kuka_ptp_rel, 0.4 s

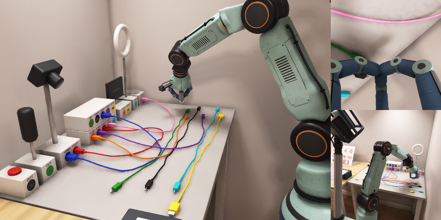R joints 25 10 98 -28 42 64, 474 -315 60, 14 -50 -85, 31 -79 52, 6, tips 0 -18 128, 5 -6 130, -5 -6 130. Torso joints 51. Base. Camera 149 843 446, 30 -89 -35, -95 -32 -2

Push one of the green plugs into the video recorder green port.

PTP_REL {A1 -1.51, A2 -1.35, A3 3.51, A4 -5.11, A5 2.91, A6 16.68}
GRIP(1.3)
SET_thumb({thumb_x 0.0, thumb_y -3.6, thumb_z 10.7})
SET_index({index_x 26.6, index_y 14.0, index_z 29.4})
SET_middle({middle_x -26.7, middle_y 14.1, middle_z 30.0})
